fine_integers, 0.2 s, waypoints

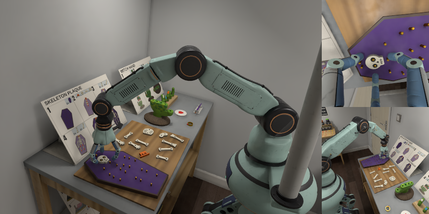R 576 204 55, 1 0 -100, -72 70 -1, 65, tips 0 -40 147, 36 21 147, -35 20 147. Base. Camera 152 803 695, 28 -84 -47, -92 -37 11
57644,20417,5511,-12181,28803,-11,6499,0,-3992,14691,3568,2064,14654,-3490,2026,14692,0,0,0

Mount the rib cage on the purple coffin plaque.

57358,18953,7627,-11407,28219,-72,6587,0,-4060,14687,3488,2017,14648,-3590,2026,14692,-13,-37,-2
